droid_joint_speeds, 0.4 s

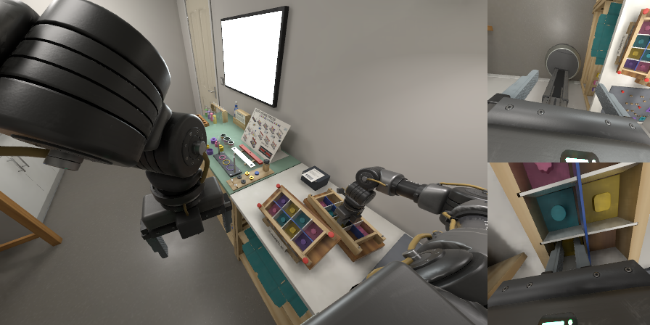R joints 13 76 -31 87 -72 -12 94, 341 -621 906, 0 0 -100, -7 -100 0, 21. L joints 137 -1 -95 120 -58 36 -140, 316 -20 1284, 0 0 -100, 0 -100 0, 110. Torso joints 878. Base. Camera 130 -36 1588, 73 -32 -60, -40 -91 0

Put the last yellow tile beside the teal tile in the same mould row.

[0.00, 0.01, 0.00, 0.01, -0.01, 0.01, 0.01, 0.68, 0.00, 0.00, 0.00, 0.00, 0.00, 0.00, 0.00, 0.00, 0.000, 0.000, 0.000, 0.000]
